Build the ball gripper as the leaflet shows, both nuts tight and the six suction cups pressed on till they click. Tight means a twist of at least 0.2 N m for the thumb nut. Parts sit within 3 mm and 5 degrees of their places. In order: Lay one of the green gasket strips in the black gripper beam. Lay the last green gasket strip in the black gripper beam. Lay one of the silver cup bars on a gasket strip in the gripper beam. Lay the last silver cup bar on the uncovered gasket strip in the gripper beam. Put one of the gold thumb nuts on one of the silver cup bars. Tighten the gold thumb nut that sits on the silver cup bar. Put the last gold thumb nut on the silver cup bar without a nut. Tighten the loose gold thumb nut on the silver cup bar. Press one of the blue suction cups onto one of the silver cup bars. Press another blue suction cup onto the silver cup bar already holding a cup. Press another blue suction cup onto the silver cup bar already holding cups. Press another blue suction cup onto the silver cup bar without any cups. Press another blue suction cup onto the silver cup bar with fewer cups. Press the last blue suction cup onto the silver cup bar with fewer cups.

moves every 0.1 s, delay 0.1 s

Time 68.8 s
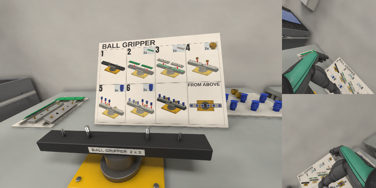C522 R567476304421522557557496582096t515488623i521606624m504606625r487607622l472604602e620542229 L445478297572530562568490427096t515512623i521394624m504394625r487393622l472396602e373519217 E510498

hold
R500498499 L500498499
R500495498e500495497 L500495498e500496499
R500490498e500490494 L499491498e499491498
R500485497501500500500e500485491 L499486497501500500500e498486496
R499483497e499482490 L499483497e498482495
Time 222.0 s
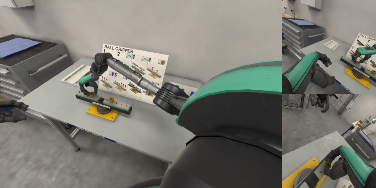C544 R434613366499600499400499500022t515527624i524562626m506565625r490540566l478539560e527579324 L386598320566564539551500414040t515481624i524425625m507426625r490460566l478461559e416591216 E458543

R501500501500513499500t502522493i498491496
R500499501500525499500t502519494r500500497l501500497
R500499501500531499500r500500497l501500498
R500499501501533500500l500500498
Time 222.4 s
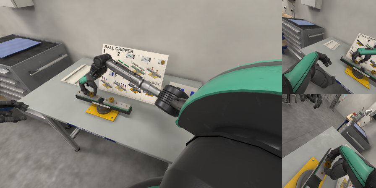C544 R434613366500600498403500523018t514530624i524562625m506564625r490540563l479539556e529581323 L386598320566564539551500414040t515481624i524425625m507426625r490460566l478461559e416591216 E458543

R500499501501533500500t503519494r500500497l500500498
R501499501500533500500t504522493i498489497m500489496l500500498
R501499501500533499500t506525491i498488496m500488495r500501497l500501498e493505495
R501499501500531499500t507527489i497486495m500486494l500501498
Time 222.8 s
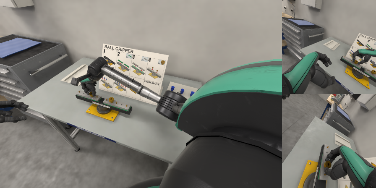C544 R434613366499600498422500562018t512530624i524562625m506564625r490539560l479540554e530585320 L386598320566564539551500414040t515481624i524425625m507426625r490460566l478461559e416591216 E458543

R501499501501521499500t508527490r500501498l500501498
Ri497486495r500501498
Rt510527490l500501499
hold
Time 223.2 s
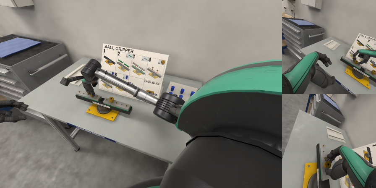C544 R434613366499600499439500579017t511530624i524562625m507563625r490541557l478541551e527586318 L386597320566564539551500414040t515481624i524425625m507426625r490460566l478461559e416591216 E458543

Rt511527489r500502499
R501499500500506500500
R501499500500515499500
R501499500500523499500
R501499500500526499500t512527490
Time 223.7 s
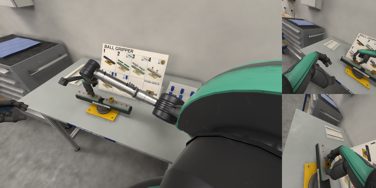C544 R434613366499600499446500584017t511531623i524562625m507564625r490543556l478542551e526586318 L386597320566564539551500414040t515481624i524425625m507426625r490460566l478461559e416591216 E458543

R501499500500521500500
R501499500500511500500
Rt513528489
hold
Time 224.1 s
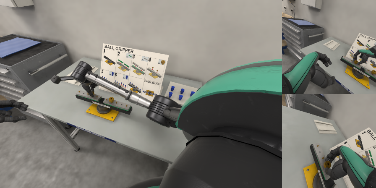C544 R434613366499600499470500595018t511530624i524561625m507564625r490543556l478542551e521587316 L386597320566564539551500414040t515481624i524425625m507426625r490460566l478461559e416591216 E458543

hold
R501499500500500500500t514528489
hold
Rt515528488
hold
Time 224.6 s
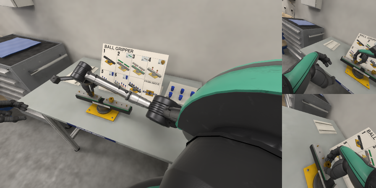C544 R434613366499600499470500595016t518531624i524561625m507564625r490543556l478542551e521587315 L386597320566564539551500414040t515481624i524425625m507426625r490460566l478461559e416591216 E458543

Rt505526489m499485493
Rt503518494i498490497m499489496
Rt500505499i499497499m500497499
R502499500499501499500t500499500i500501500m500501500
R502500500499502499500t500499500i500501500m500501500
Rt500499500i500502500m500502500
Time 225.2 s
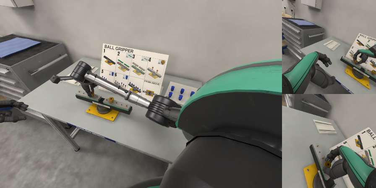C544 R434613366499600499471501596019t520530624i524563625m507565626r490543556l478542551e520586315 L386597320566564539551500414040t515481624i524425625m507426625r490460566l478461559e416591216 E458543

Rt500498500i500502500m500502500
Rt499494500i500507500m500506500r500499502l500499501
R501500499500500500500t497492500i499509500r500499504l501498503
Rt496494500l501498505
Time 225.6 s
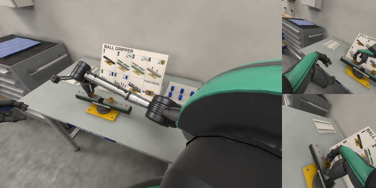C544 R434613366500600499472501596028t520526624i524568625m507570626r490542557l478541552e520586315 L386597320566564539551500414040t515481624i524425625m507426625r490460566l478461559e416591216 E458543

Ri500503500r500499506l500500504
Rt498499500l500500503
Ri500499500r499500503
R499495500t499500500r500500502l500500502
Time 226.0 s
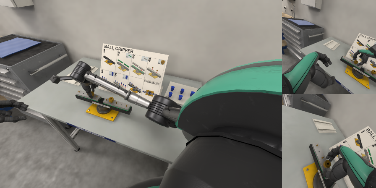C544 R434613366499600499472501596036t516521624i524573625m507572626r490541563l478540557e520586315 L386597320566564539551500414040t515481624i524425625m507426625r490460566l478461559e416591216 E458543

R500488500r500500502
R500482500
R500481500r500499501l501500501
R500485500
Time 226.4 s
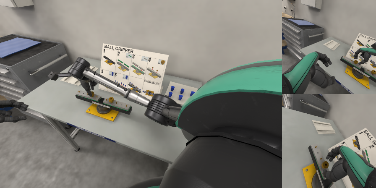C544 R434609366499600499472501596036t515521624i524572625m507572626r490541565l478540558e519585316 L386597320566564539551500414040t515481624i524425625m507426625r490460566l478461559e416591216 E458543

R500492500
Rl500499501
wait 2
Ri500501500
Rt499496501i499506501m499495497
Rt499485502i497517502m498482485
